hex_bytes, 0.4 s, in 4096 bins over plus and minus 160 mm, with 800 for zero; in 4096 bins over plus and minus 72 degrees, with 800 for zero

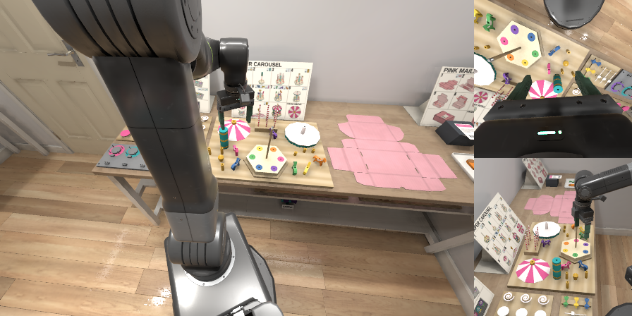R -5 421 517, 0 100 0, -93 0 -38, 89. Camera 685, 0 77 64, 100 0 0

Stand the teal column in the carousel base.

62982BA607FF8028917E0
